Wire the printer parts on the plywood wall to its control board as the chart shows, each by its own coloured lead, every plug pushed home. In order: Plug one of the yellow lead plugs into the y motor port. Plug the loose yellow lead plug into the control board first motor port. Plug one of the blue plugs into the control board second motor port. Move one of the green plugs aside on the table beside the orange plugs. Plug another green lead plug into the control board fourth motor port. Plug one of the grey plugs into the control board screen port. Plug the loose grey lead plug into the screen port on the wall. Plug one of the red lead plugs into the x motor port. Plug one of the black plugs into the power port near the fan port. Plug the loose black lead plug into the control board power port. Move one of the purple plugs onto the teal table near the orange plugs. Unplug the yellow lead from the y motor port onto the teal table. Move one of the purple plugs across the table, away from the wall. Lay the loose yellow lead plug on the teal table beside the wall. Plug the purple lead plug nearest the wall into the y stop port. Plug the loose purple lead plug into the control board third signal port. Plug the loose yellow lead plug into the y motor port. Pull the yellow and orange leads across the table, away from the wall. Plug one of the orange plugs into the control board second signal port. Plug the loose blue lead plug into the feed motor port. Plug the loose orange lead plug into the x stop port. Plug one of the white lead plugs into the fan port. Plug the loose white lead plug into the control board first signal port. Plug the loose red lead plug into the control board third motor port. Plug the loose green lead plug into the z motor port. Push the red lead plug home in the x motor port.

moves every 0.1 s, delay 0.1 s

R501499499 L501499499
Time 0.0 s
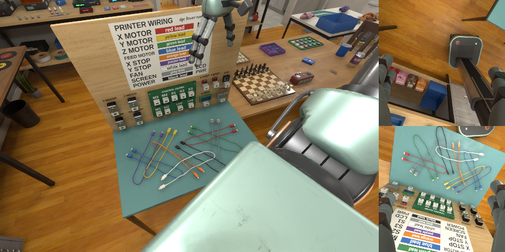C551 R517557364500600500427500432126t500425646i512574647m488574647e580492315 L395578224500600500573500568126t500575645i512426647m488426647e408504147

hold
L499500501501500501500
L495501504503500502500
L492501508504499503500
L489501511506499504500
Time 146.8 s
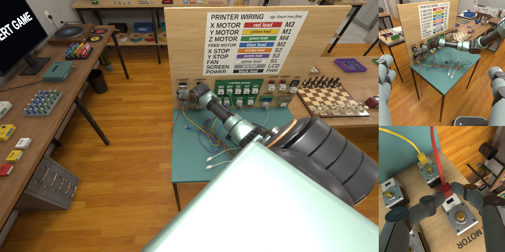C551 R495657424471571564412453512020t500496642i512519648m488547649e557614321 L412547279570529565568500427126t500575645i512426647m488426647e404487181

hold
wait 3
R499493486500494500500
R497487472500487500500
R493481461500481500500
R488476457500478500500
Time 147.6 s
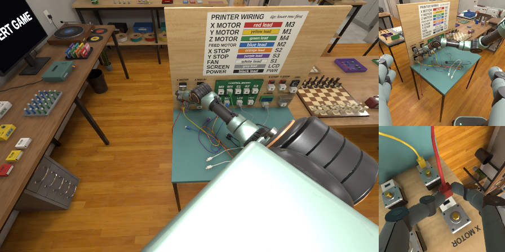C551 R494655419466571561412454504020t500496642i512519648m488547649e562613319 L412547279570529565568500427126t500575645i512426647m488426647e404487181

R483471457500476500500
R479468460500475500500
R477467464499476500500
R475465466499476500500
R475462469499476501500
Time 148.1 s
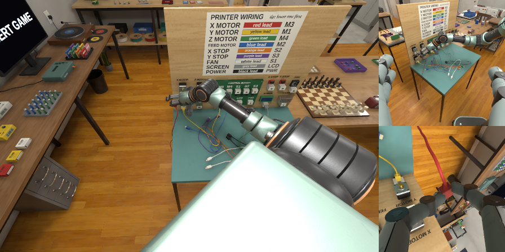C551 R484640398444571543417454468020t500496642i512519648m488547649e575607320 L412547279570529565568500427126t500575645i512426647m488426647e404487182

R474460471500476501500
R475459473500476500500
R475458475500477500500
R475456477499477500500
R476456479499477500500
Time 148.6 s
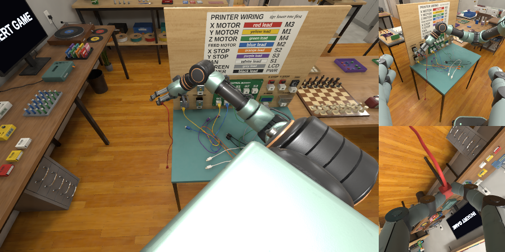C551 R470620383432571516437454437020t500496642i512519648m488547649e569605327 L412547279570529565568500427126t500575645i512426647m488426647e404487181

R477454480500478500500
R479453480500479501500
R481453481500482502500
R483452482501485503500
R485451483501488506500
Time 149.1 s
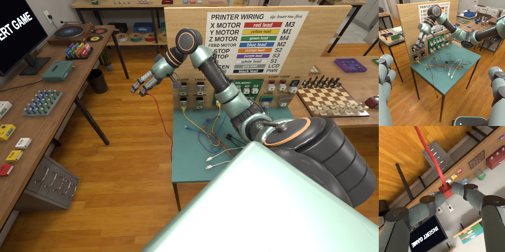C551 R458597372430570489466453418020t500496642i512519648m488547649e547602335 L412547279570529565568500427126t500575645i512426647m488426647e404487181

R486449484501491510500
R489450484501493511500
R491449485501494511500
R493448486500496509500
R495448486500497507500
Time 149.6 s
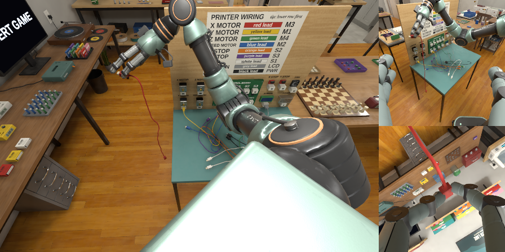C551 R451570364423560478487452413020t500496642i512519648m488547649e536595341 L412547279570529565568500427126t500575645i512426647m488426647e404487181

R498446485500497508500
R502448486500496510500
R509449485500495511500
R517452484500494511500
R529460482500493509500
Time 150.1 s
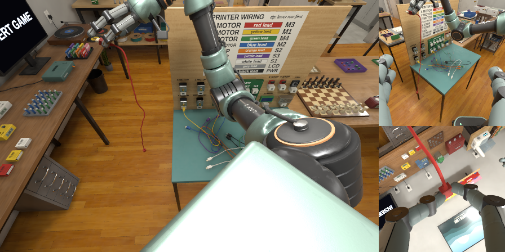C551 R451543357416547473501451413020t500496642i512519648m488547649e531584347 L412547279570529565568500427126t500575645i512426647m488426647e405488181

R538471481499491506500
R546485481499487503500
R550497483500483501500
R551507487500480500500
R550513490499478500500
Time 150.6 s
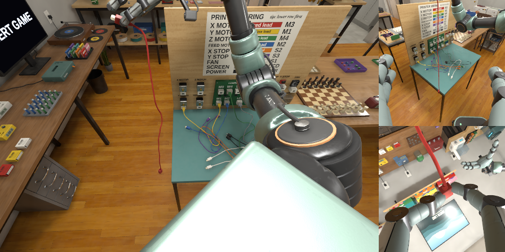C551 R470531347419539457522452415020t500496642i512519648m488547649e552576350 L412547279570529565568500427126t500575645i512426647m488426647e404488181

R547520493499478500500
R544526495500479500500
R539535496500482500500
R533543497500484500500
R523548499500487500500
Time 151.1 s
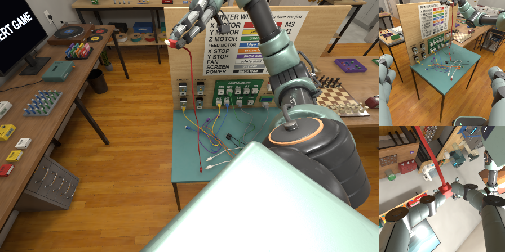C551 R496545343441538429553451430020t500496642i512519648m488547649e579571342 L412547279570529565568500427126t500575645i512426647m488426647e404488181

R514549501501490499500
R507544501501493499500
R503535501501495499500
R501519500
hold
